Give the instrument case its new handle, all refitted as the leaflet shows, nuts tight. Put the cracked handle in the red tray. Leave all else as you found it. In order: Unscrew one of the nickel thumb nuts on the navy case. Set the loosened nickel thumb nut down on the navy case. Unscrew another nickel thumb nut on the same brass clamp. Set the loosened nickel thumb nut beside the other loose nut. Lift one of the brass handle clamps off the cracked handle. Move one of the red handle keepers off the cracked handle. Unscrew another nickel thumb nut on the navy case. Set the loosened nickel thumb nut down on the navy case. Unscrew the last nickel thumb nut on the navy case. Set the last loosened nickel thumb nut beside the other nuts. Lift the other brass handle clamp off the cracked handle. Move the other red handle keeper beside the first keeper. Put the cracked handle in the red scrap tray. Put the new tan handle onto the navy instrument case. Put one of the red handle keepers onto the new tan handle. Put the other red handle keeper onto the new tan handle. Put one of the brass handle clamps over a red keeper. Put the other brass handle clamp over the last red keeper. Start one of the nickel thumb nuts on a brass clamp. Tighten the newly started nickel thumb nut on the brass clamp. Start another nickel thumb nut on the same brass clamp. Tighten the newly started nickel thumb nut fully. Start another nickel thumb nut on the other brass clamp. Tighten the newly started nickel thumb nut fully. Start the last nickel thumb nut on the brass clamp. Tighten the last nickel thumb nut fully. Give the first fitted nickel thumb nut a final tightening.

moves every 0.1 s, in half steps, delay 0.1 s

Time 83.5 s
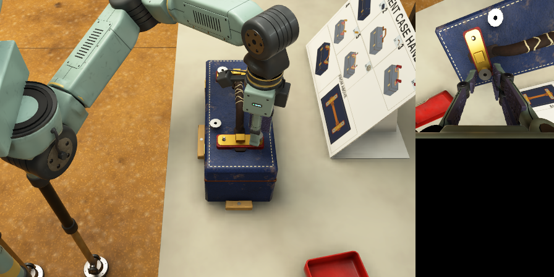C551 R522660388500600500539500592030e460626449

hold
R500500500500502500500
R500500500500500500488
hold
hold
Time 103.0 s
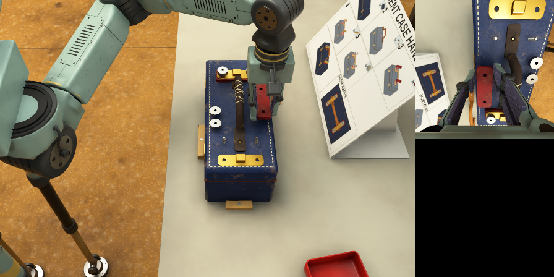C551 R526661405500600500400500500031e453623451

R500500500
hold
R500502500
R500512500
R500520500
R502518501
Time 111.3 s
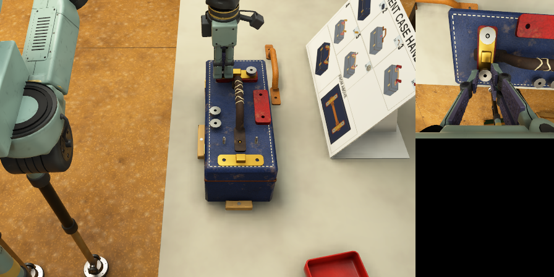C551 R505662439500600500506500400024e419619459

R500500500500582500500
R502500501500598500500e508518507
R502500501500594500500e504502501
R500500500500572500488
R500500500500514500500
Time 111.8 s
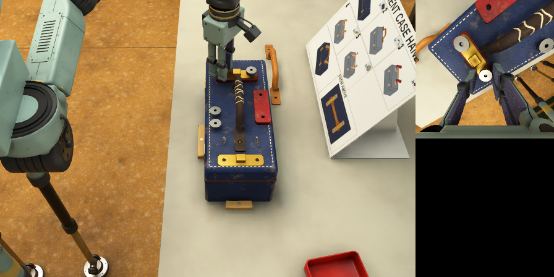C551 R505662439500600500437500423029e421625461

R500500500500456500500
R500500500502418501500
R500500500502400501500
R500500500500406500494e492480491
R500500500500430500510e498502501
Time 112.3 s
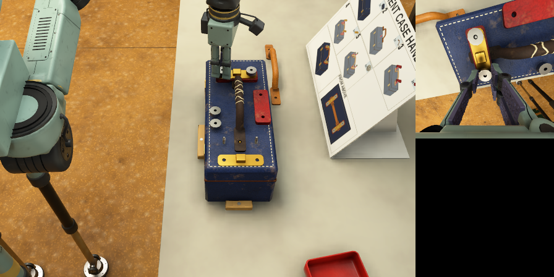C551 R505662439500600500486500401023e419620459

R500500500500486500507
R500500500500542500500
R500500500500582500500
R502500501500600500500e508522507
R502500501500594500500e502504501
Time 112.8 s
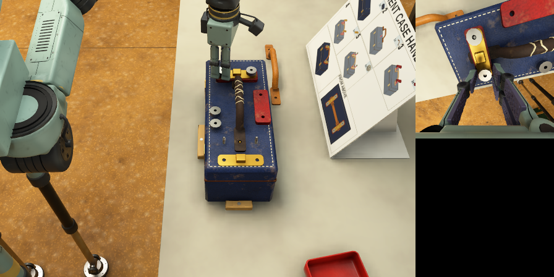C551 R505662439500600500465500406030e421624461

R500500500500570500488
R500500500500514500500
R500500500500458500500
R499500502500416500500
R499500502500400500500
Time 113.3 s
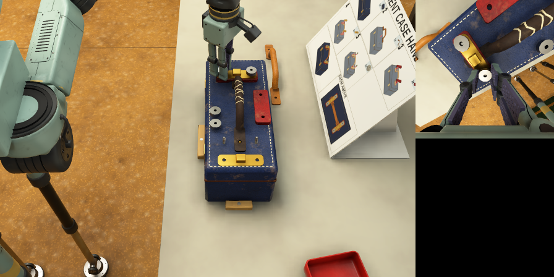C551 R505662439500600500450500413023e421623461

R500500500500406500494e492478491
R500500500500428500510e500500500
R500500500500484500507
R500500500500544500500
R500500500500584500500
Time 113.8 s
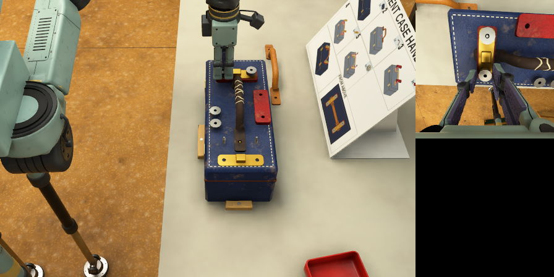C551 R505662439500600500498500400030e419620460

R500500500500600500500
R502500501500596500500e506506502
R500500500500576500500
R500500500502542501500
hold
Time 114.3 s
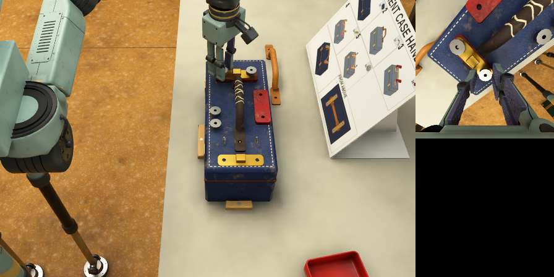C551 R505662439500600500429500429030e421625461

R500500500500502500500
hold
R500500500500494500488
R500500500500470500500
R500500500500442500500
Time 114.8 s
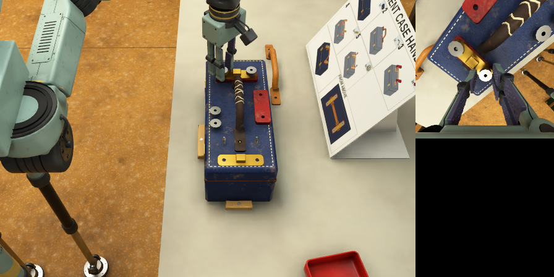C551 R505662439500600500430500429029e421625461

R498500499500414500500
R500500500500400500500
R500500500500406500500e495488496
R500500500500430500507
R500500500500486500500
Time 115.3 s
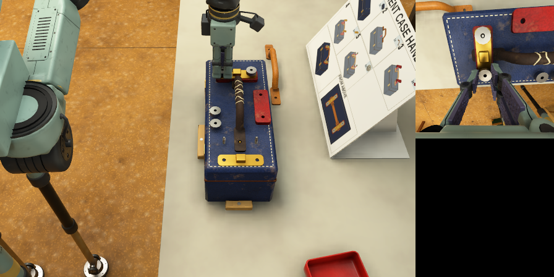C551 R505662439500600500499500400023e419620459

R502500501500542500500
R502500501500582500500
R500500500500600500500
R500500500500596500500e503512503
R500502500500572500488
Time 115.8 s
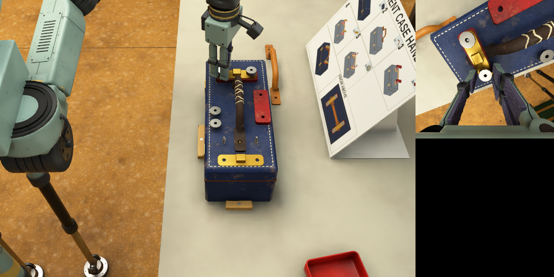C551 R505662439500600500448500414030e421625461

R500500500500514500500
R500500500500458500500
R500500500500418500500e485462487
R500500500500400500500
R500500500500404500494e495488496
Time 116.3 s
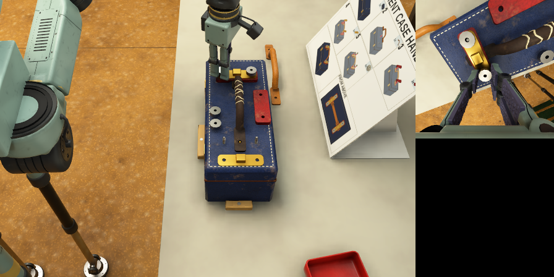C551 R505662439500600500467500405023e420621460

R500500500500430500510e501508502
R500500500500486500507
R500500500500542500500
R502500501500582500500
R502500501500600500500
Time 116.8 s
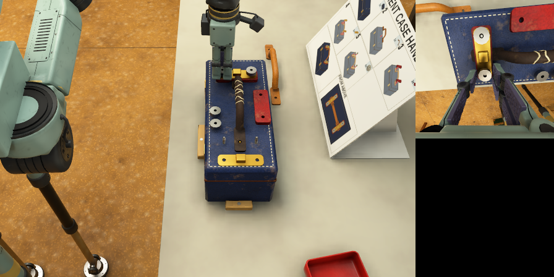C551 R505662439500600500483500401030e420621460

R500500500500594500500e507516506
R500500500500570500488e496492499
R500500500500514500500
R500500500500456500500
R500500500500418500500
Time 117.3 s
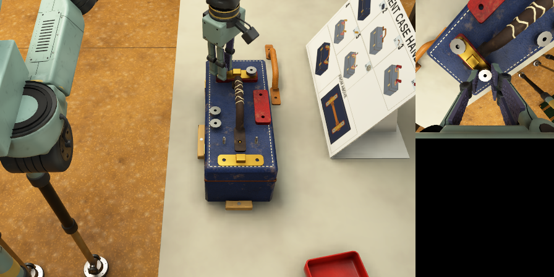C551 R505662439500600500438500421023e421624461

R500500500500402500500
R500500500500406500494e495488494
R500500500502430501510e500502500
R500500500500486500507
R500500500500544500500
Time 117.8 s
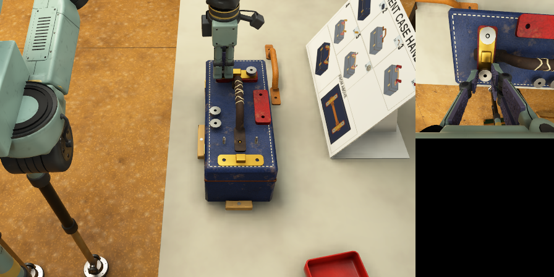C551 R505662439500600500506500400027e419619459

R502500501500582500500
R502502501500600500500
R500502500500594500500e507518506
R500500500500570500488e496494499
R500498500500512500500
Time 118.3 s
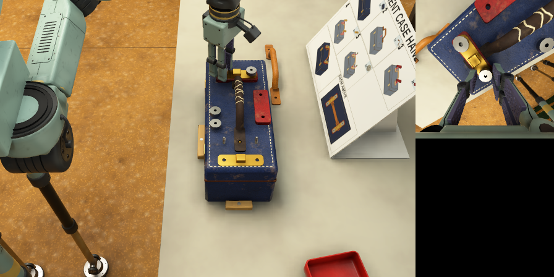C551 R505662439500600500437500422029e421625461

R500500500500458500500
R500500500500416500500
R499500502500400500500e490476491
R499500502500406500494e497492497
R500500500500430500510
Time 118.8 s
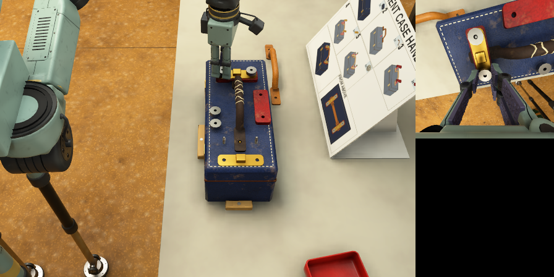C551 R505662439500600500486500401023e419619459

R500500500500486500507
R502500501500542500500
R502502501500582500500
R500502500502600501500
R501500498500592500500e507518506
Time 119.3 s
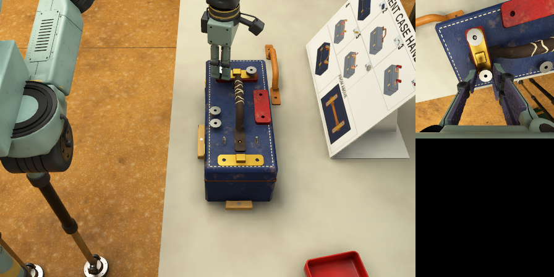C551 R505662439500600500465500407030e420622460

R500500500500570500488e499494498
R500498500500514500500
R500500500500456500500
R500500500500416500500
R500500500500400500500e492476491
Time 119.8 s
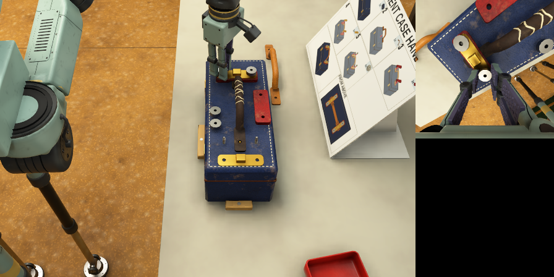C551 R505662439500600500450500413023e420622460

R500500500500406500494e499494498
R500500500500428500510
R502500501500486500507
R502500501500544500500
R500500500500584500500
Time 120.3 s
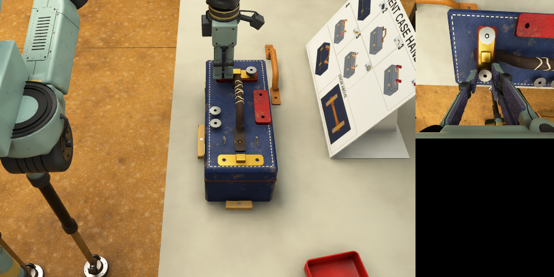C551 R505662439500600500498500400029e419619459

R500500500500598500500
R500500500500592500500
R500500500500570500488e500498500
R500500500500514500500
R500500500500456500500e487464488
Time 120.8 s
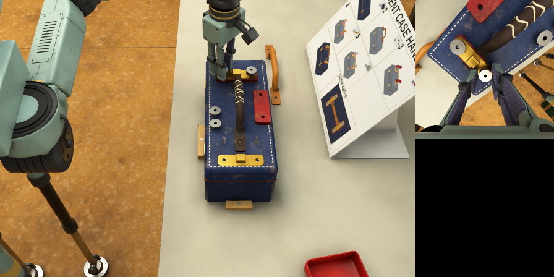C551 R505662439500600500432500427024e421625461

R500500500500416500500
R500500500500400500500e493486494
R500500500500406500500e498498499
R500500500500430500510
R500500500500484500507
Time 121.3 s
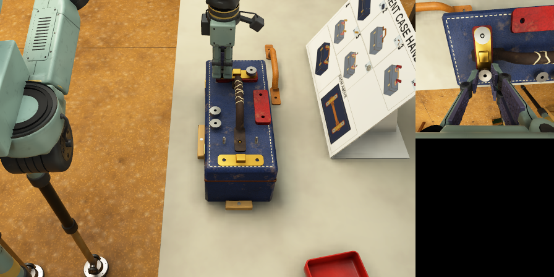C551 R505662439500600500500500400022e419619459

R502500501500544500500
R502500501500584500500
R500500500500600500500
R500500500500594500500
R500502500500576500500e500500500
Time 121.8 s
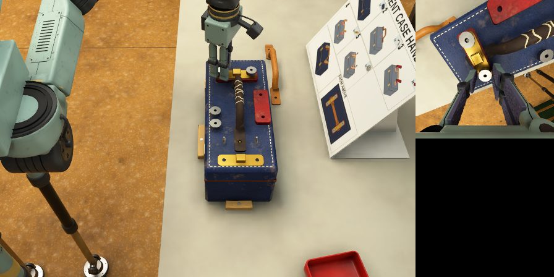C551 R505662439500600500449500414030e421624461

R500500500500544500500
R500498500502516501500
hold
R500502500500500500500
R500500500498494499488
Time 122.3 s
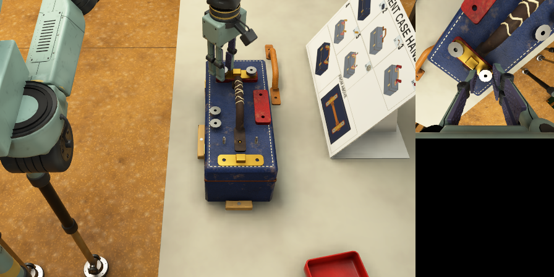C551 R506662439500600500427500431030e421624461

R500500500500470500500
R500500500500442500500
R499500502501416498500
R499500502500400500500e492482493
R499500502500404500494e497490495
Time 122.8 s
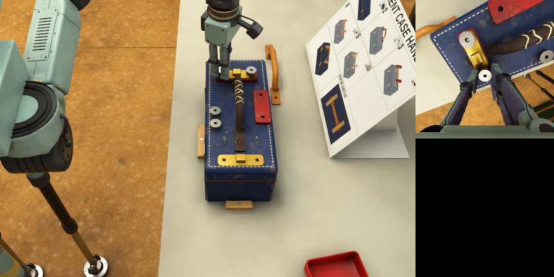C551 R505662439500600500467500406023e419620460

R500500500500428500510
R500498500500478500507
R502494501500530500500
R502492501500576500500
R502492501500604500500
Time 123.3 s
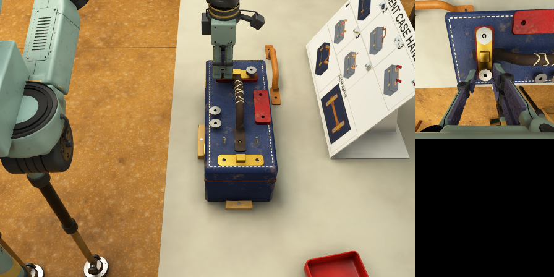C551 R505661439500600499489499401030e419619459

R500496500502616501500
R501500498500616500500e505510504
R501500498500618500500e496494499
R500500500500618500500e499492498
R500500500500618500500e500500500
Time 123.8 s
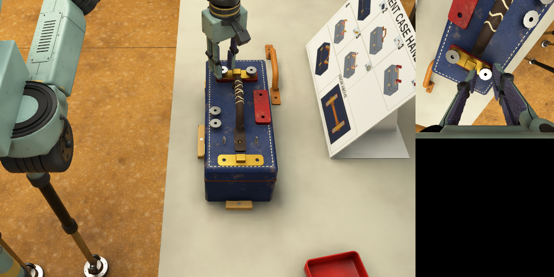C551 R505660439500600500408500461030e422624461

R500500500500618500500e500502500
R501500498500618500500e500502500
R501500498500618500500e500500500
R500500500500618500500e500500500
R498500499500616500500e499502502
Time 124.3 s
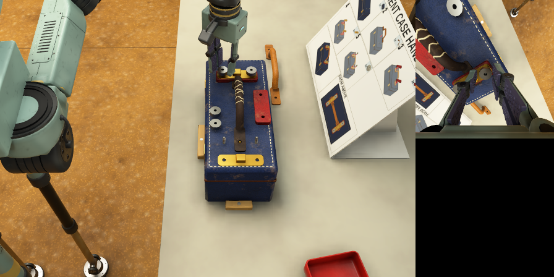C551 R506660439500600500422500563030e422624461

R498500499500618500500
R500500500500614500500e505512504
R500502500500594500500e499496498
R500500500500566500488
R500500500500534500500
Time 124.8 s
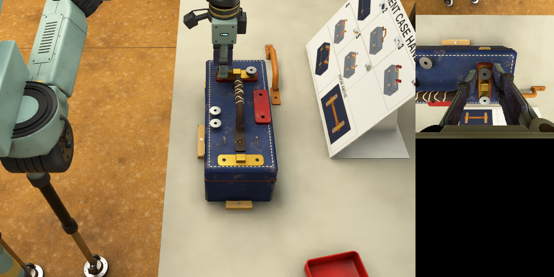C551 R505661439500600500507500600030e422626461

R500500500500510500500
hold
hold
R499500502500500500494
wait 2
R500500500500466500500
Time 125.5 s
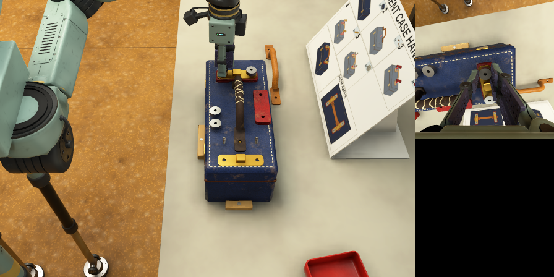C551 R505661438500600500517500599023e422627462

R500500500500430500500e490470491
R500500500500406500500
R500500500500396500500
R500500500500390500500e493474489
R500500500499388502500e498484493
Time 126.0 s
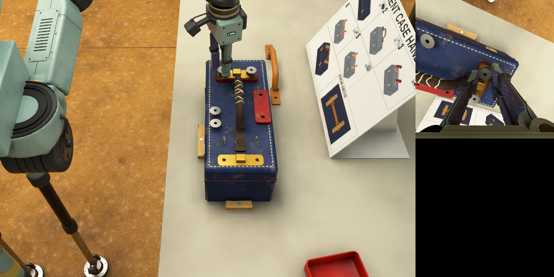C551 R505661439500600500456500590023e420620460

R500500500499388502500e504504501
R500498500500386500500e502500501
R500498500500386500500e501504502
R500498500500388500500e499494498
R500498500500392500500e500502500
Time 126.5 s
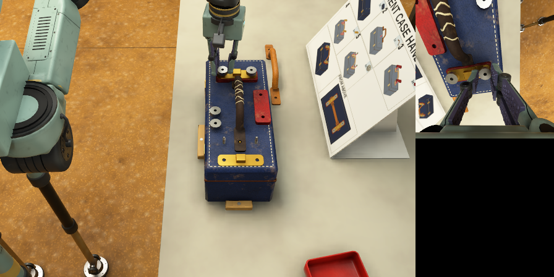C551 R505661439500600500400500507022e420619459

R500498500500390500500e499494498
R502498501500388500500e502502501
R502498501500386500500e500500500
R502498501500388500500e501506502
R500498500501390498500e498498499
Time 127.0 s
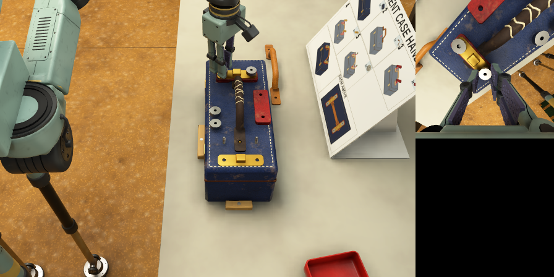C551 R505660439500600500442500419022e420619459

R502498501501390498500e498498499
R502498501500388500500e499494498
R502498501500390500500e500500500
R502498501501388498500e501506502
R502498501502388499500e499502502
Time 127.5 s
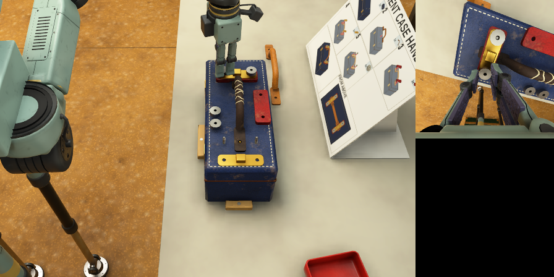C551 R505660439499600500538500408022e419619459

R502498501500388500500e500500500
R502498501500388500500e499496498
R502498501500390500500e500500500
R502498501502386501500e498496499
R502498501502390501500e500498500
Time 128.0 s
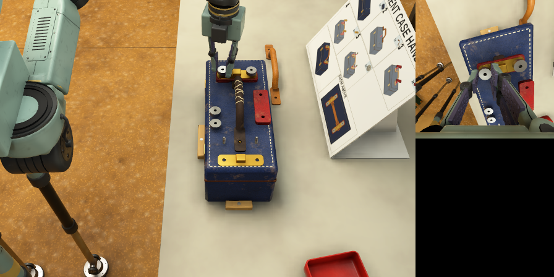C551 R505660439500600499599500486022e419619459

R502498501502390501500e499496498
R502498501500392500500e499494498
R502498501500402500500e498498499
R501498502500418500510e501504502
R501498502500450500507
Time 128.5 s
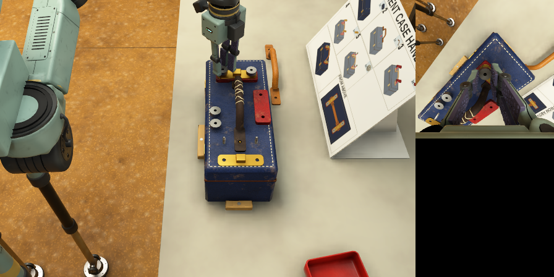C551 R505660438500600500567500574022e419618459

R500500500e501506502
R498502499502498501500
R500500500500506500500
R500498500500534500500
R500500500500564500500
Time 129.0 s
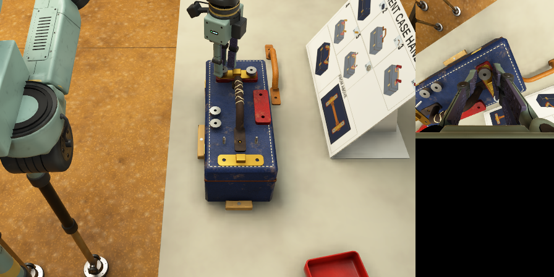C551 R505660439500600500550500587030e420619459

R500502500500590500500
R500502500500604500500e505516506
R500500500500610500500
R499500502500614500500e499504502
R499500502500612500500e500502500
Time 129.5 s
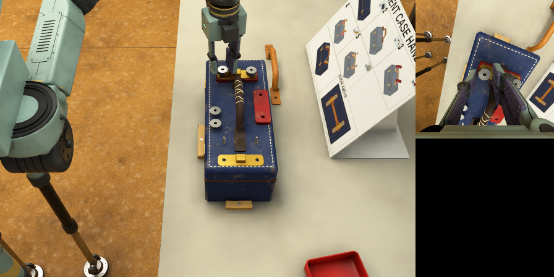C551 R505660439500600500597500524030e422625461

R500500500500610500500e496496499
R500500500500612500500e500500500
R500500500500610500500e498496499
R500500500500610500500e500502500
R500500500500612500500e498498499
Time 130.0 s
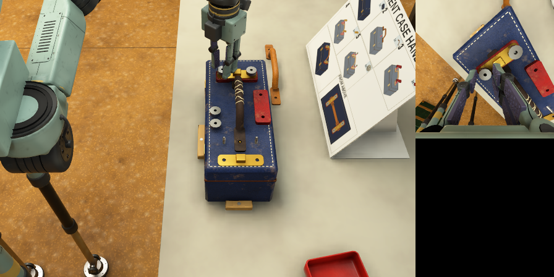C551 R505660439500600500571500429030e421624461

R502500501500614500500e500500500
R502500501500612500500e498496499
R500500500500612500500e500500500
R500500500500610500500e498498499
R500500500500610500500e500502500
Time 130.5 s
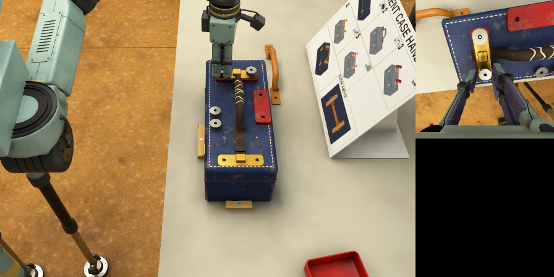C551 R505660439500600500475500403030e422624461

R500500500500612500500e500498500
R500500500500612500500e500500500
R500500500500612500500e503508503
R501500498500610500500e502504501
R501500498500614500500e502502501
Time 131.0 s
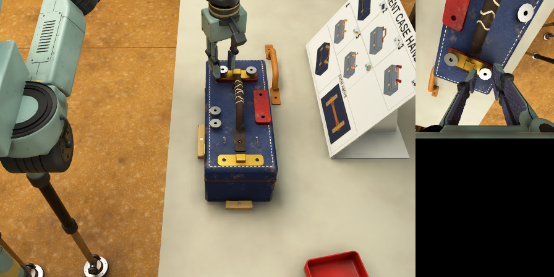C551 R505660439500600500405500470030e422625461

R500500500500610500500e501496498
R500500500500612500500e502502501
R500500500500612500500e501496498
R501500498500610500500e500498500
R500500500500612500500e499494498
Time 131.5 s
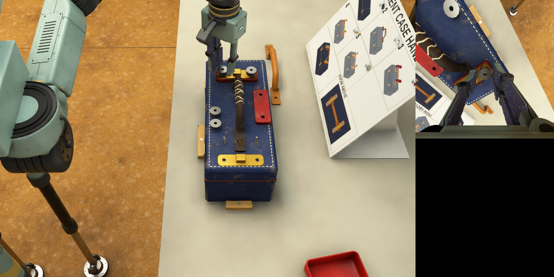C551 R506660439500600500425500566030e422625461

R498500499500608500500
R498500499500600500500
R500500500500582500500e510522507
R500500500502550501500
R500500500
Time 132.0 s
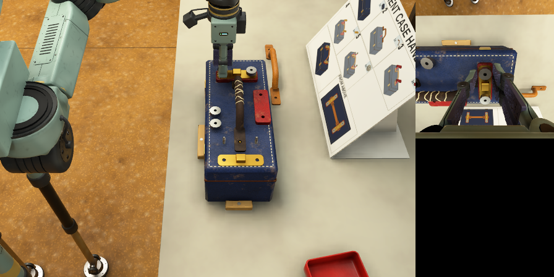C551 R505660439500600500508500600030e423628462

hold
R500500500500498500488
R500500500
hold
hold
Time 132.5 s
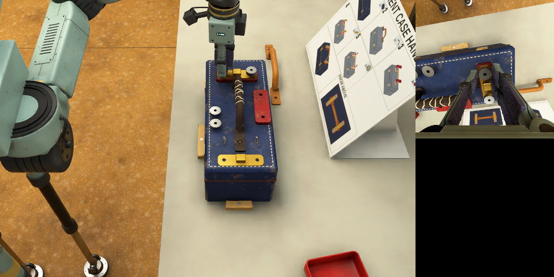C551 R505660438500600500516499599024e423628462

hold
hold
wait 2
R500500500500468500500
R502500501500432500500
R502500501500408500500
